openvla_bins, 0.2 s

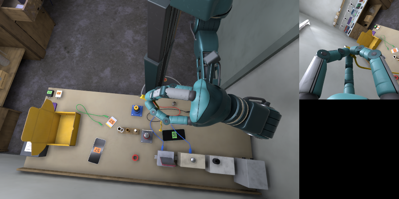R 4 -3 342, -93 -11 34, 28 35 89, 3, tips 0 -7 149, 9 5 151, -10 6 151. Base. Camera 1072, 1 -30 -95

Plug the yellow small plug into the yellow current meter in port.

128 128 128 128 128 128 0 128 128 128 128 128 128 129 128 128 168 126 107
